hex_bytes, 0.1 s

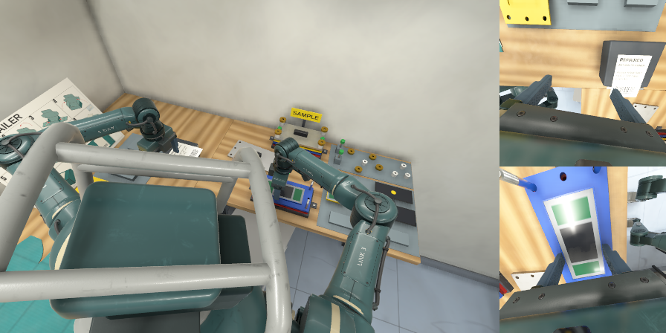R 126 757 517, 0 100 1, -31 1 -95, 71. L -281 656 558, 0 100 0, 50 0 86, 110. Base. Camera 1654, 2 77 63, 100 -2 0

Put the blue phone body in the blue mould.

8008008008008007E4388800800800800800800000800800800
